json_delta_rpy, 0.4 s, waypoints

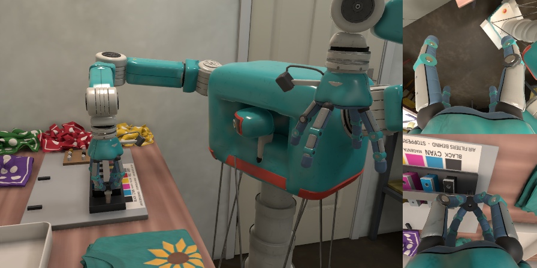R 469 -179 90, -1 0 -100, 89 46 -1, 21, tips 0 -17 122, 17 0 122, 0 17 123, -17 0 123. L 317 332 301, 1 1 -100, 0 -100 -1, 126, tips 0 73 123, 73 0 123, 0 -73 123, -73 0 123. Base. Camera 817 598 488, -62 -73 -30, -77 64 3

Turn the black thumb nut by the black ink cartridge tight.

{"right": {"position": {"x": -0.2, "y": 0.2, "z": 0.5}, "rotation": {"roll": -0.1, "pitch": 0.1, "yaw": -52.2}, "grip": 0.05, "thumb": {"thumb_x": 0.0, "thumb_y": 15.1, "thumb_z": -8.3}, "index": {"index_x": -22.1, "index_y": 0.0, "index_z": -13.2}, "middle": {"middle_x": 0.0, "middle_y": -24.0, "middle_z": -13.7}, "ring": {"ring_x": 23.1, "ring_y": 0.0, "ring_z": -14.2}}, "left": {"position": {"x": -0.4, "y": 0.2, "z": -0.2}}}
